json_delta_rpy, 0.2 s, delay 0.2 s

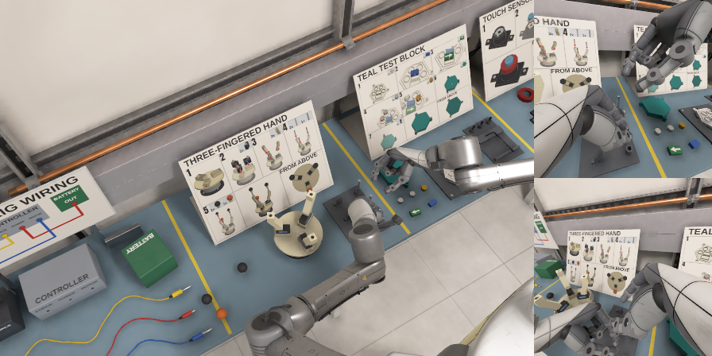R 557 -181 195, 1 65 -76, 100 -1 0, 17, tips 15 27 134, 16 74 135, 7 47 80, -11 44 71. L 527 -157 101, -7 -61 -79, -99 12 0, 0, tips 17 -42 134, 17 -60 135, 7 -47 71, -11 -44 63. Camera 131 446 1407, 44 -27 -85, -59 -81 -5

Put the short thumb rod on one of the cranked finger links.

{"right": {"position": {"x": 0.0, "y": -0.1, "z": 0.0}}, "left": {"position": {"x": 4.1, "y": 35.6, "z": 26.8}, "rotation": {"roll": 0.0, "pitch": -0.1, "yaw": 2.2}, "middle": {"middle_x": 0.0, "middle_y": -1.1, "middle_z": -1.3}, "ring": {"ring_x": 0.0, "ring_y": -1.1, "ring_z": -0.5}}}
